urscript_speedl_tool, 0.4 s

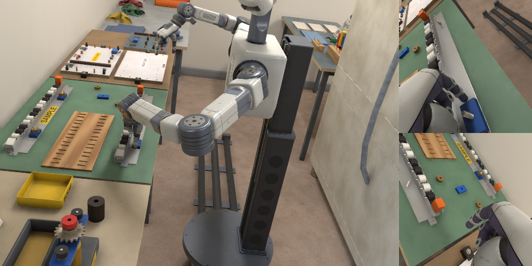R -93 621 1914, 1 100 0, -84 1 -55, 52, tips 15 1 124, 15 93 125, 6 43 74, -10 40 66, -21 39 59. L -146 796 1340, 0 100 0, 2 0 -100, 36, tips 15 -11 125, 16 -79 126, 6 -45 62, -10 -42 56, -22 -42 51. Base. Camera 813, 6 48 88, 99 -12 0

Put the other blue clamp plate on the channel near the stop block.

speedl(in_tool([0.006, 0.221, 0.105, -0.01, -0.01, 0.34]), a=5) # right
rq_move(114) # right
set_thumb([0.000, 0.000, 0.000]) # right
set_index([0.000, 0.000, 0.000]) # right
set_middle([0.000, 0.000, 0.000]) # right
set_ring([0.000, 0.000, 0.000]) # right
set_little([0.000, 0.000, 0.000]) # right
speedl(in_tool([0.038, 0.108, -0.127, 0.00, 0.00, -0.34]), a=5) # left
rq_move(142) # left
set_thumb([0.000, -0.001, 0.000]) # left
set_index([-0.003, -0.005, 0.000]) # left
set_middle([0.000, 0.001, 0.021]) # left
set_ring([0.001, 0.003, 0.013]) # left
set_little([0.001, 0.004, 0.012]) # left
set_base([0.000, 0.000, 0.000])
